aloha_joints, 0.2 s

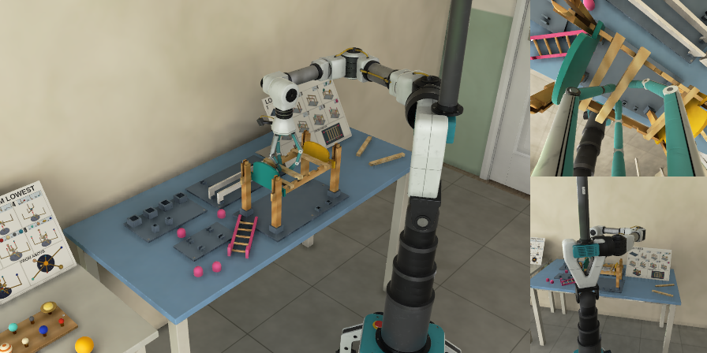R joints 88 50 -88 102 -94 90 -8, 496 -181 182, 1 -1 -100, -49 -87 0, 32, tips 0 -12 200, 23 14 200, -24 13 199. Torso joints 376. Base. Camera 93 1671 1296, 21 -83 -52, -97 -24 0
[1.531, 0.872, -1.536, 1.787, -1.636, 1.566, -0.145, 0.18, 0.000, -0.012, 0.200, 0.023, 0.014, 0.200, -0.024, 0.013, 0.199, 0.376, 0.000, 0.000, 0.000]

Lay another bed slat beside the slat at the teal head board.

[1.524, 0.873, -1.539, 1.786, -1.642, 1.559, -0.147, 0.10, 0.000, -0.002, 0.197, 0.019, 0.007, 0.198, -0.020, 0.006, 0.198, 0.376, 0.000, 0.000, 0.000]
